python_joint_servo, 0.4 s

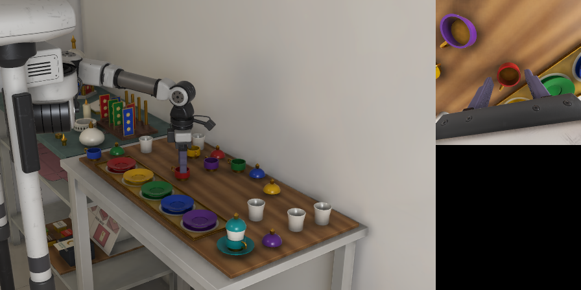R joints -67 93 98 121 91 82 156, 650 49 819, -1 0 -100, -50 -87 0, 62. Torso joints 601. Base. Camera -272 -1380 1555, 55 75 -37, 81 -59 1
arm.servo_j([-1.165, 1.627, 1.710, 2.112, 1.591, 1.428, 2.715])
arm.gripper.move(0.062)
torso.move(0.601)
base.move(0.000, 0.000, 0.000)

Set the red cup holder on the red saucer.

arm.servo_j([-1.156, 1.600, 1.758, 2.103, 1.638, 1.399, 2.710])
